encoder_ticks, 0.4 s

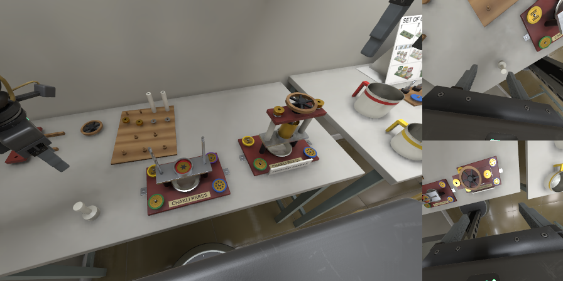R joints -1 147 20 108 -80 58 124, 361 -428 408, -1 0 -100, 0 -100 0, 110. L joints 135 41 -122 126 -71 27 -60, 429 289 200, -1 0 -100, -77 -64 1, 65. Torso joints 667. Base. Camera 128 -19 537, 61 -15 -78, -24 -97 0
2039,3716,2270,3272,1134,2708,3458,110,3584,2512,660,3482,1245,2353,1367,65,667,0,0,2048

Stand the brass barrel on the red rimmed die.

2039,3716,2271,3273,1135,2707,3460,110,3584,2513,660,3483,1245,2352,1367,65,667,-103,0,2049
